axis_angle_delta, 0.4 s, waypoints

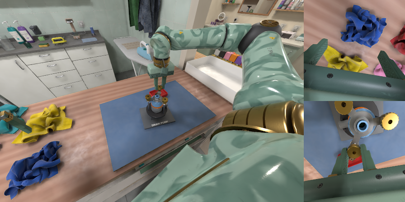R 426 -346 192, 0 0 -100, 38 92 0, 26. L 525 222 206, 0 0 -100, 0 100 0, 110. Base. Head -40 46. Camera 133 -52 513, 54 -44 -72, -64 -77 0

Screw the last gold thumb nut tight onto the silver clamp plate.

right position: 0.0 0.0 -0.9; rotation: 0.00 0.00 -1.00 23.3; gripper: 0.0
left position: 0.0 0.0 0.0
base: 0.0 0.0 0.0
